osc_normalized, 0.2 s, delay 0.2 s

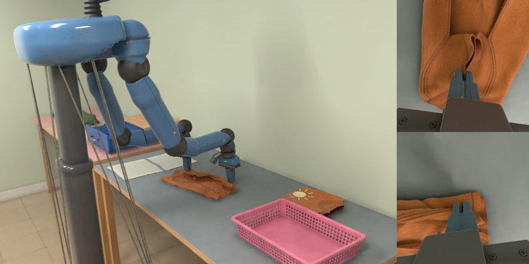R 569 -100 48, 10 3 -100, 21 -98 -1, 3. L 479 151 58, 0 0 -100, -98 -21 0, 4. Base. Camera -482 -1525 759, 51 82 -25, 84 -54 -6

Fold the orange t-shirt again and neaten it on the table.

[-0.029, -0.004, -0.037, 0.000, 0.017, 0.000, 0.89, -0.016, 0.001, -0.017, 0.000, 0.000, 0.000, 0.89, 0.000, 0.000, 0.000]
